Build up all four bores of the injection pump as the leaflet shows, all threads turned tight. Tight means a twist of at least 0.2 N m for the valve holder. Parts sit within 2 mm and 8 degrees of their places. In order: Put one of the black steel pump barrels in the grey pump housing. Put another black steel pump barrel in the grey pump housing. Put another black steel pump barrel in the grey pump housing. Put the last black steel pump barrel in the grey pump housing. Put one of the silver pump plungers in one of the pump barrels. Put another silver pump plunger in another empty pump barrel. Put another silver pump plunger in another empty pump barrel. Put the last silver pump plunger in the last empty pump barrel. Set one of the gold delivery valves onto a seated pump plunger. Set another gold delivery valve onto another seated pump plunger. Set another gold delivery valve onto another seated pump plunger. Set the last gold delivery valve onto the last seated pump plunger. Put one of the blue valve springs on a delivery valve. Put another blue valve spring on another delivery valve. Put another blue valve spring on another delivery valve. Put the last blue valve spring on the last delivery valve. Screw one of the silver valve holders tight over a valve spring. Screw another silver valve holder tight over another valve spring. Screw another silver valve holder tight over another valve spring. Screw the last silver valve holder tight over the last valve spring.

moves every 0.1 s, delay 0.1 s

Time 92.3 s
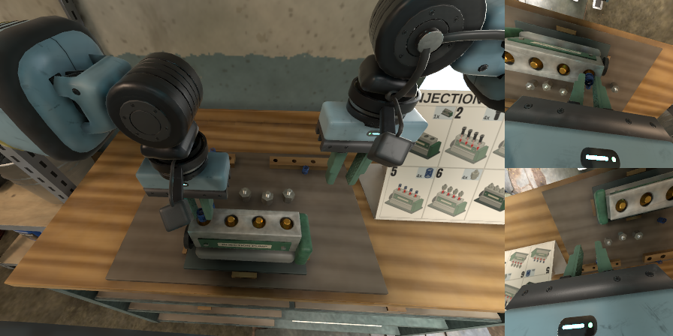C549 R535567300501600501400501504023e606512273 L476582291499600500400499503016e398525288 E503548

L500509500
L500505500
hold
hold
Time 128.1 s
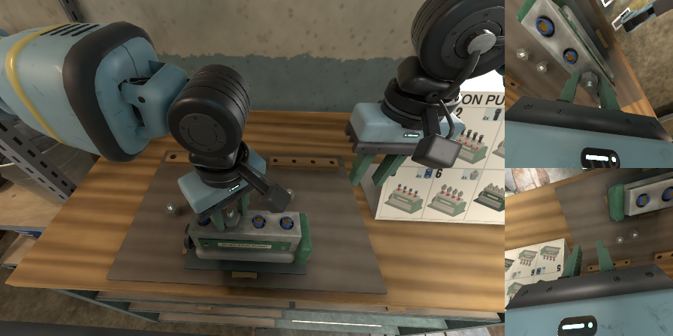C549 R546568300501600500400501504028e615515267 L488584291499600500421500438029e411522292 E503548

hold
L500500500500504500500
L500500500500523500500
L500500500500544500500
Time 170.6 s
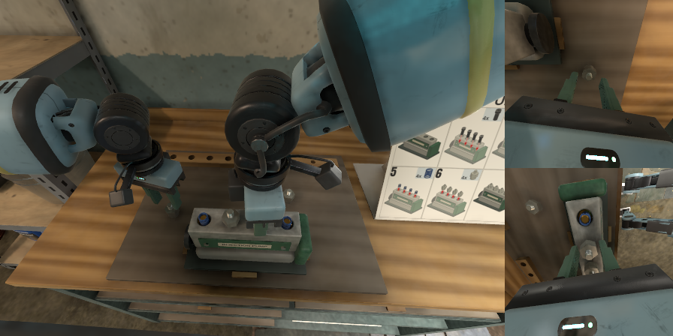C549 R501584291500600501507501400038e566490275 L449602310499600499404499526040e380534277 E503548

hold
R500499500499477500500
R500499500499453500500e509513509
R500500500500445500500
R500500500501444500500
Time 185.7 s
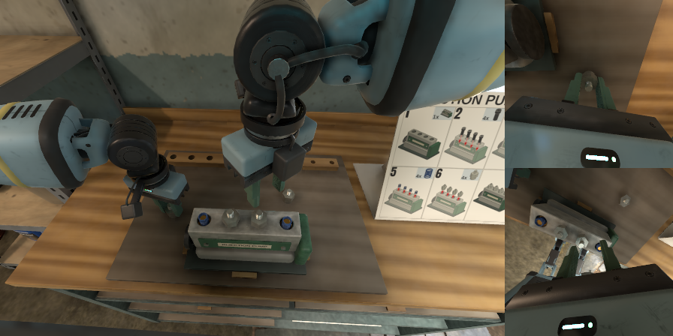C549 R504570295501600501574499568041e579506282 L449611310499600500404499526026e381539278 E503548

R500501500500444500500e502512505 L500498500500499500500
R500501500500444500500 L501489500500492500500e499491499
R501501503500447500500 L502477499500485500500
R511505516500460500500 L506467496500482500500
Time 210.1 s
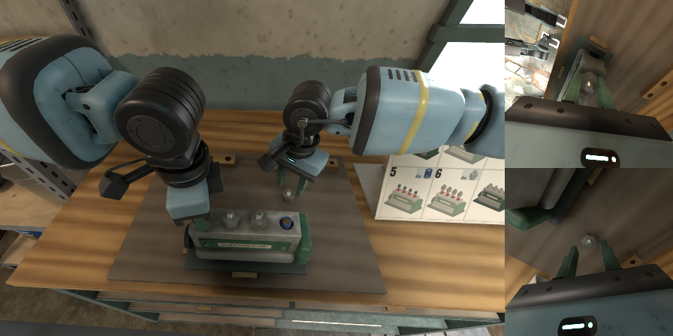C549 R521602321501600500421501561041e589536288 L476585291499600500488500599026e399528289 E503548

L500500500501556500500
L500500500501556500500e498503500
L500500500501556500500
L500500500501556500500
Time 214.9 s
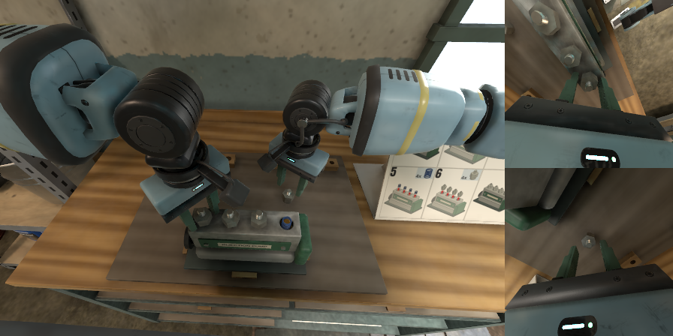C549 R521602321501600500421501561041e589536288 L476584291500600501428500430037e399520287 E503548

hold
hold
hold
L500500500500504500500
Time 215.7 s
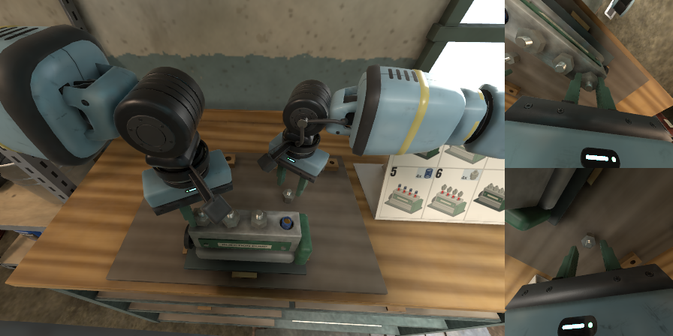C549 R521601321501600500421501561041e589536288 L476584291499600500402500478026e399522287 E503548

L500500500501556500500e498506501
L500500500501555500500
L500500500501556500500
L500500500501556500500e498505501
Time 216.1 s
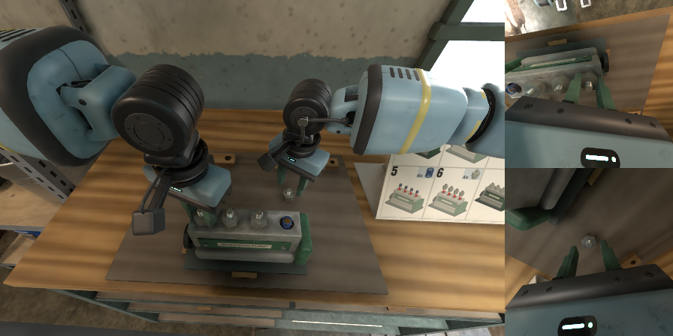C549 R521601321501600500421501561041e589535288 L476584291499600500413499549026e399523287 E503548

L500500500501556500500
L500500500501556500500
L500500500501555500500
L500500500501556500500e500506501
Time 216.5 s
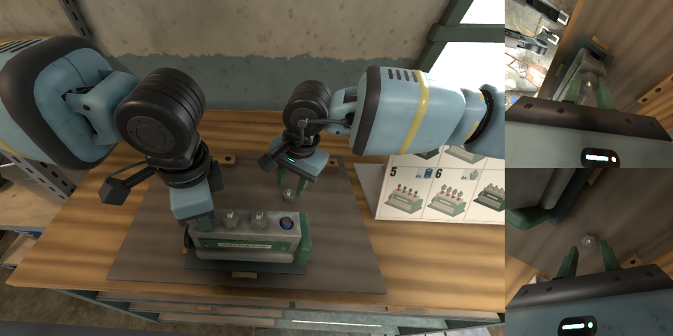C549 R521602321501600500421501561041e589536288 L476585291499600500477500597026e398528288 E503548

L500500500501556500500
L500500500501556500500e500505501
L500500500501556500500
L500500500501556500500e498503500
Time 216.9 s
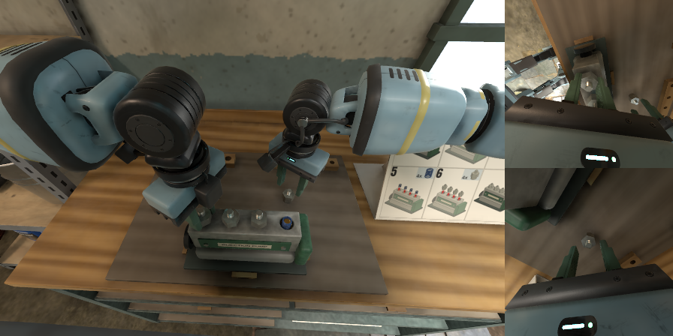C549 R521601321501600500421501561041e589535288 L476584291499600500557501582026e398530289 E503548

L500500500501556500500
L500500500501554500500
L500500500501546500500
L500500500501537499500
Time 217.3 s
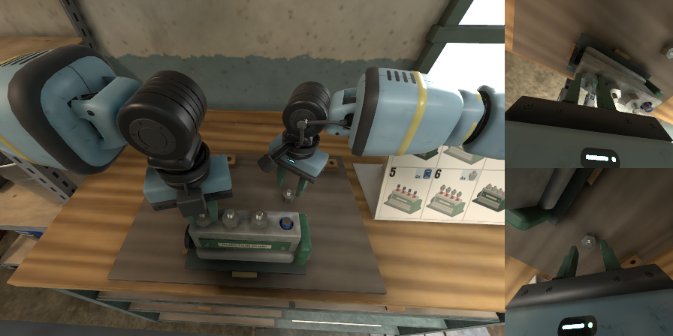C549 R521602321501600500421501561041e589536288 L476585291499600500599501515026e399533290 E503548

L500500500501531499500e499499499
L500500500500528500500
L500500500500527500500
L500500500500527500500
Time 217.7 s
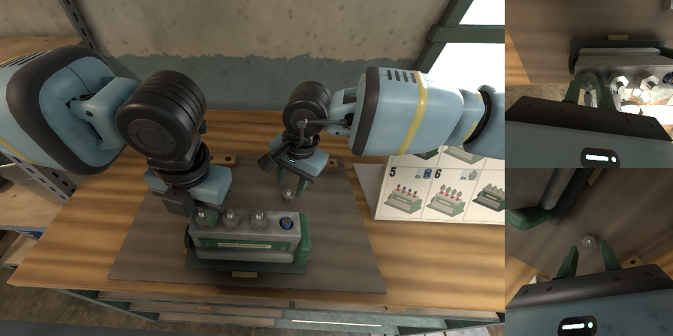C549 R521602321501600500421501561041e589536288 L476585291499600500594501465026e398534290 E503548

L500500500500524500500
L500500500500520500500
L500500500500512500500
hold
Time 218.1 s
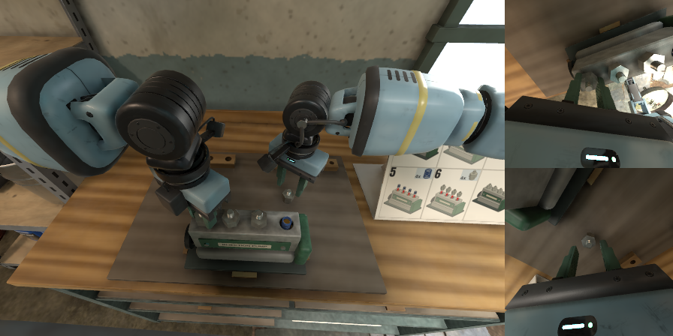C549 R521602321501600500421501561041e589536288 L476585291499600500582501442026e398535290 E503548

hold
R501507500 L500500500500502500511
R501515500
R500518500
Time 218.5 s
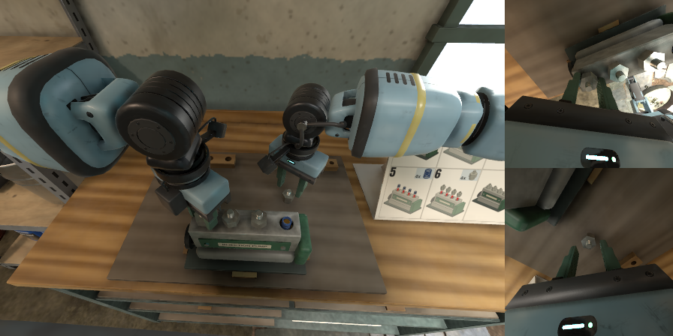C549 R522604321501600501421501561041e589537288 L476585291499600500581501441037e399536290 E503548

R500517500
R500514500
R500509500
R500504500
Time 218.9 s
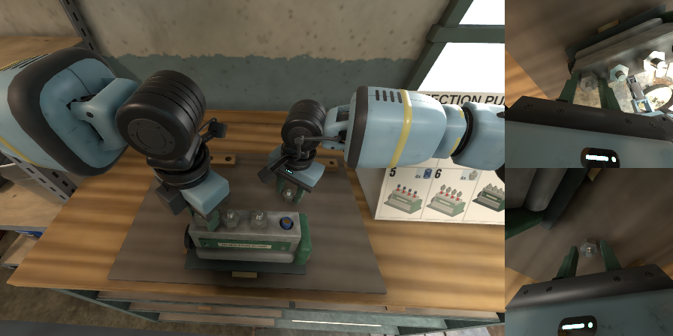C549 R522611321501600500421501561041e589541288 L476585291499600500580501440037e399536290 E503548

hold
hold
R500500500500500500460
hold
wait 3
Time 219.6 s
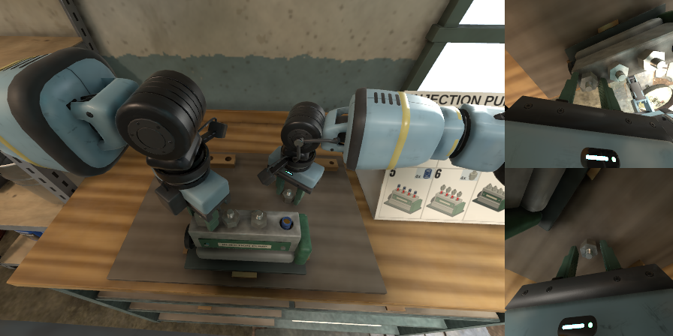C549 R522611321501600500421501561040e589541288 L476585291499600500580501440037e399536290 E503548

hold
hold
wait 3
R499486499500494500500 L500494500
R499471497500487500500 L500487500
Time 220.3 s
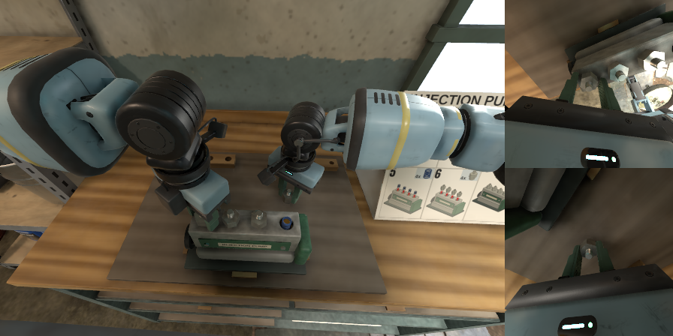C549 R522611321501600500421501561027e589541288 L476585291499600500580501440037e399536290 E503548

R498460490500484500500 L500481500500494500500
R496456483500484500500 L499479500500488500500
R494455477500485500500 L493479504500485500500
R493459472500485500500 L485481509500484500500e486487492
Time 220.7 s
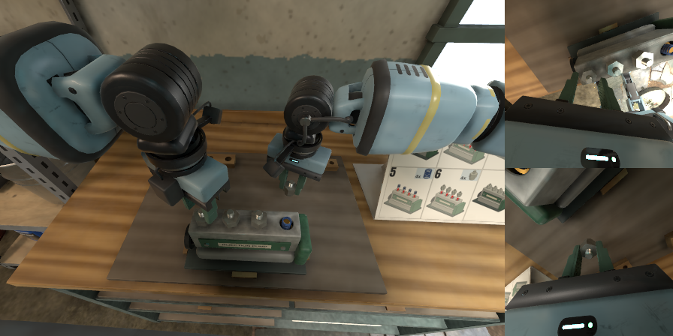C549 R520596317501600501410500543027e591533287 L476578291500600500585501447037e399532289 E503548

R492463467500484500500e502477496 L480485512500484500500
R491466464499484500500e499477495 L477489513500484500500e490494493
R490471462499485500500 L476492514500485501500e482500490
R491482461499485499500 L476496514500485500500e482501489
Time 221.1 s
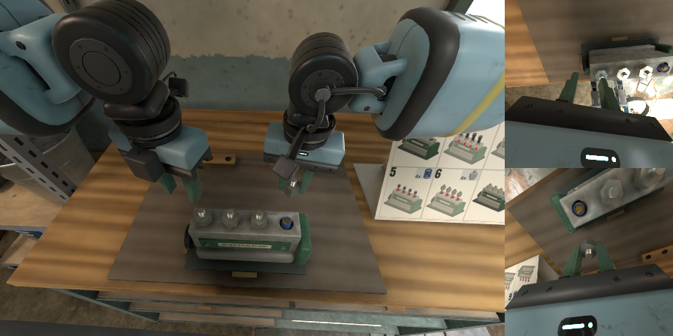C549 R517579304500600502402500520027e592524285 L468571296499600501595501469037e392527285 E503548

R493496471500484500500 L479495514501485500500e485498489
R496510483500482500500 L482497511500485500500e488499491
R498511493499468500500 L486498509500485500500
R499503499500453500500 L490498507500486500500
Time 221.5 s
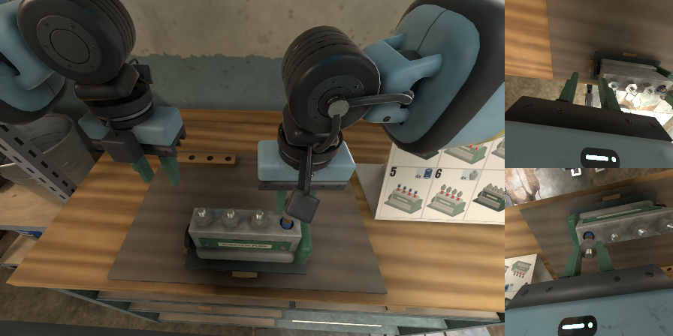C549 R514576291501600501400501496027e590522285 L458569301499600500600501491037e385528280 E503548

R500500500500447500500e500509502 L495500503500491501500
R500499500500449500500
R500500500500468500500
R500500501500489500500 L500500500
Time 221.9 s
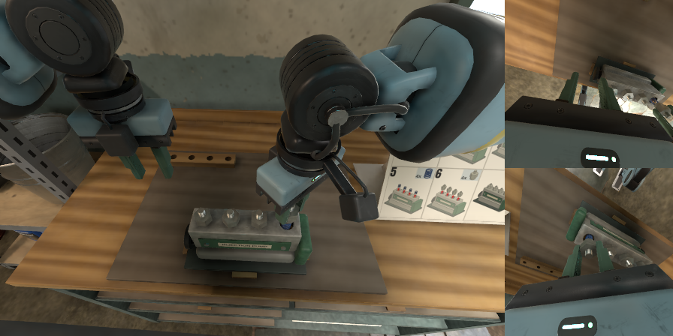C549 R514577290500600501429501430027e590526286 L456568303499600500600501506037e384527279 E503548

hold
R500500500500500500500
hold
R500503499
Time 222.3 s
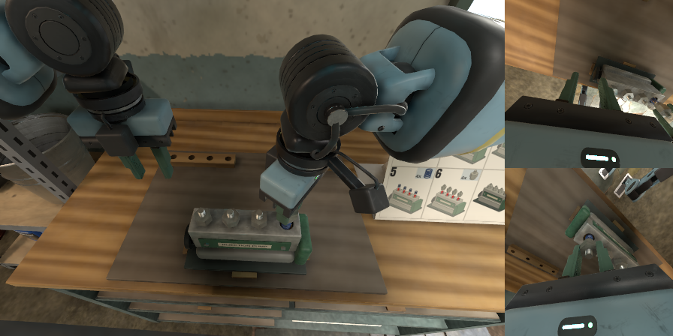C549 R514577291500600501436501423027e590527286 L455568303499600500600501505037e384527279 E503548

R500505499
R500506499
R500506500
R500506500
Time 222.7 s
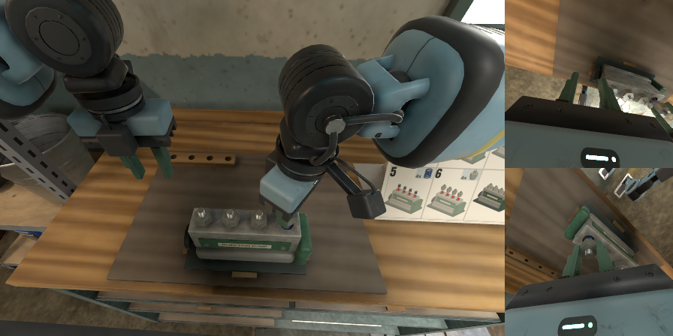C549 R514579290500600501436501423027e590528286 L455568303499600500600501505037e384527279 E503548

R500506500
R500504500
hold
hold
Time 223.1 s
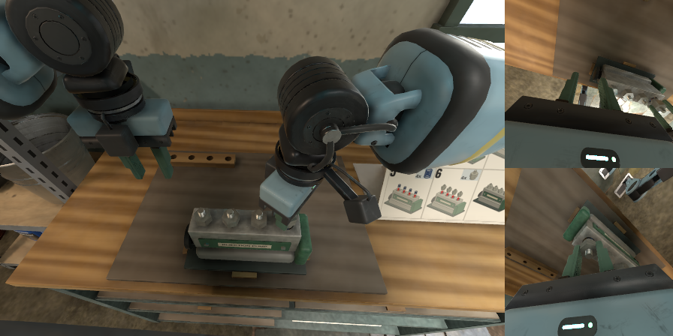C549 R514581290501600501436501423027e590529287 L455568303499600500600501505037e384527279 E503548

R500501501
R500503501
R500504501
R500505500
R501506500
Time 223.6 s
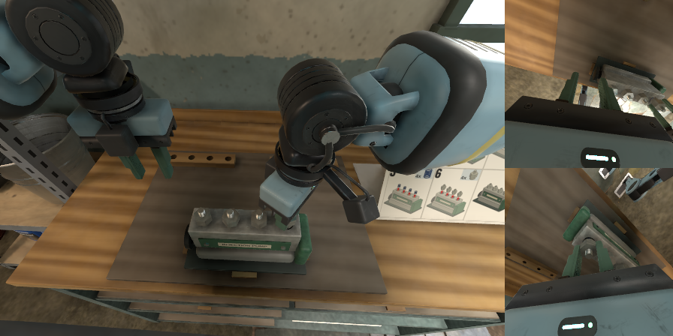C549 R514582291500600501436501423027e590530287 L455568303499600500600501505037e384527279 E503548

L500500501
hold
hold
R501502501
R501499501
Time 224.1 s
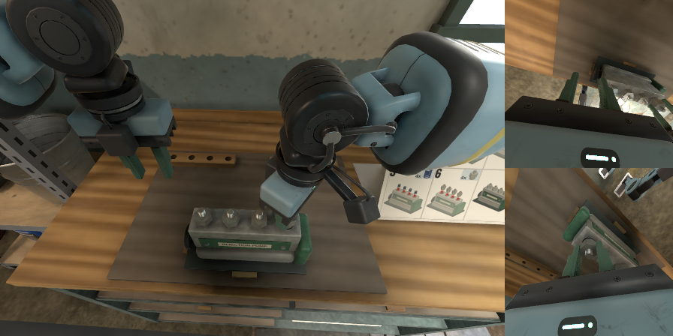C549 R514582291500600501436501423027e591530287 L455568303499600500600501505037e384527279 E503548

R500498500
R500499500
R500501500
R500504500
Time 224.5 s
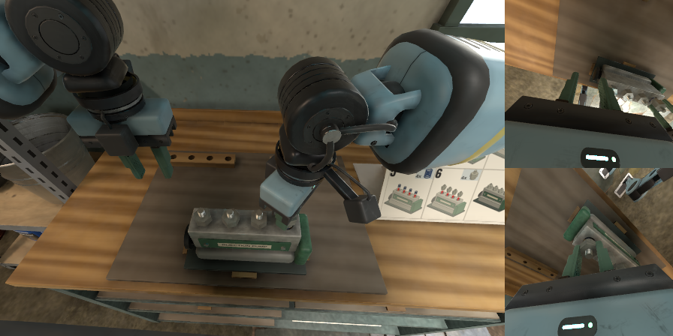C549 R514582291501600501436501423027e590529287 L455568303499600500600501505037e384527279 E503548

R500504500
R500503500e499499500
R500502500e499499500
Re499500500
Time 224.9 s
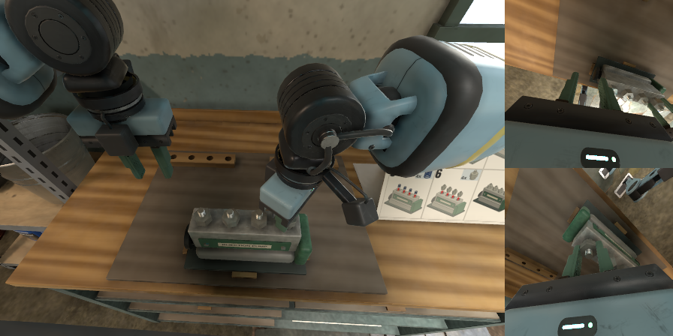C549 R514583290501600501436501423027e590530287 L455568303499600500600501505037e384527279 E503548

hold
hold
R500501501500523500500
R500501501500546500500e499493499
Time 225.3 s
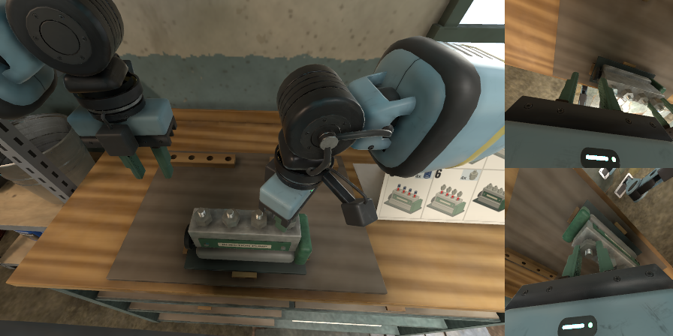C549 R514583291501600501436501423027e590530287 L455568303499600500600501505037e384527279 E503548

R500501501500555500500
R500501501500556500500
R500501501500556500500e500492499
R500501501500556500500
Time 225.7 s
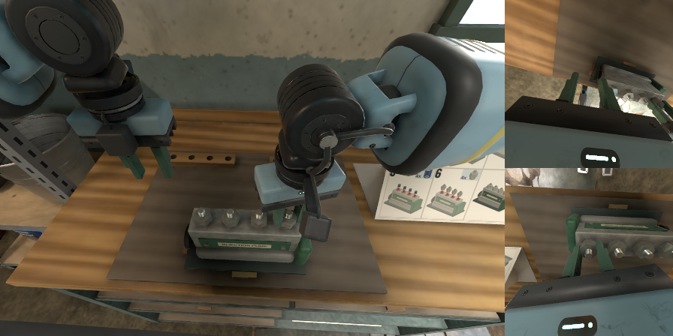C549 R514583291501600501401501487027e590527286 L455568303499600500600501505037e384527279 E503548

R500501501500556500500
R500501501500556500500e500491498
R500501501500556500500
R500501501500556500500
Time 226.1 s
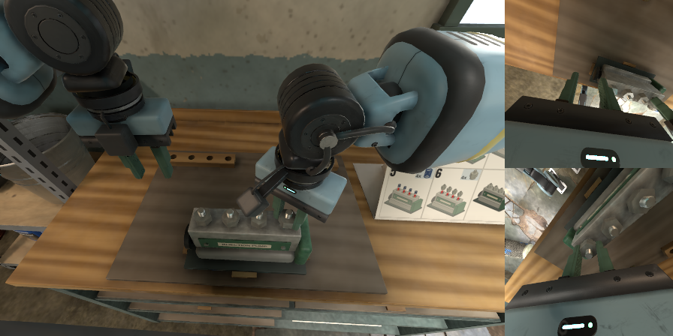C549 R514583291501600501424500565027e590524286 L455568303499600500600501505037e384527279 E503548

R500501501500556500500e498491498
R500501501500556500500
R500501500500556500500
R500501501500557500500e500489497
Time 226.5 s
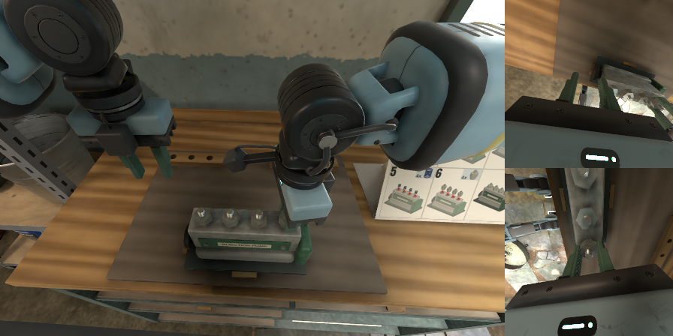C549 R514583290501600501497499600027e590520285 L455568303499600500600501505037e384527279 E503548

R500502501500556500500
R500502501500556500500
R500502501500556500500e497489497
R500502501500556500500
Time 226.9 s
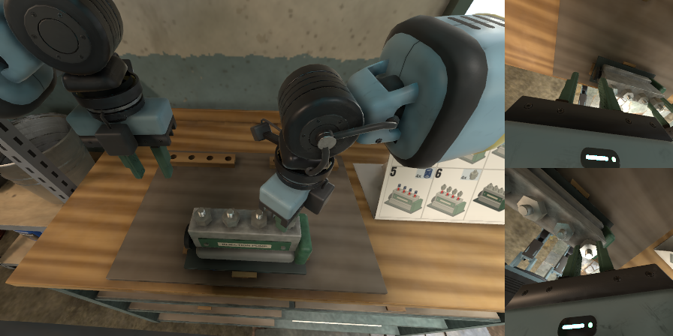C549 R514583290501600501573499569027e589516284 L455568303499600500600501505037e384527279 E503548

R500502501500556500500
R500502501500556500500
R500502501500556500500e496487496
R500502501500556500500
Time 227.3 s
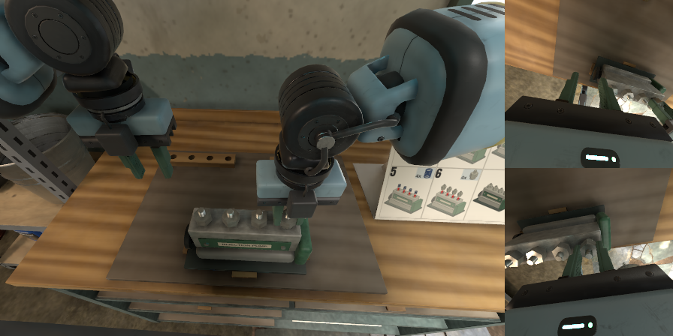C549 R514583290501600501600499492027e588511282 L455568303499600500600501505037e384527279 E503548

R500502501500556500500
R500502501500555500500e495487495
R500502501500552500500
R500502501500545500511
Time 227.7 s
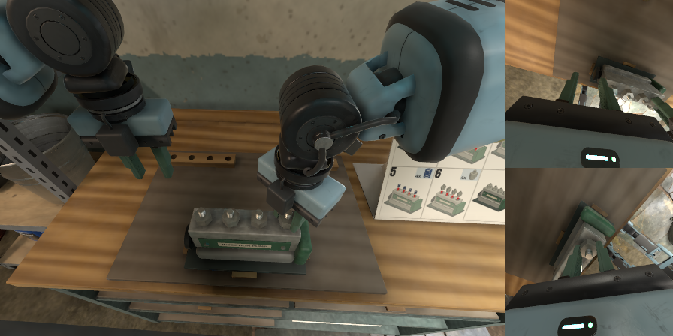C549 R514583290500600501561500421027e586505280 L455568303499600500600501505037e384527279 E503548

R500502501500527500500
R500501501500510500500
hold
hold
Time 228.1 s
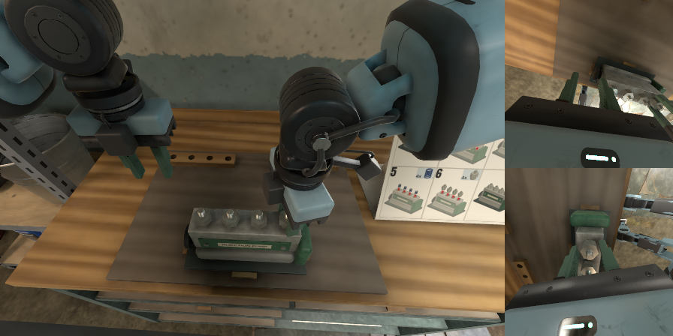C549 R514584291500600501522501403038e585502279 L455568303499600500600501505037e384527279 E503548

hold
R500500500500476500500
R500500500500453500500e504510504
R500500500500445500500
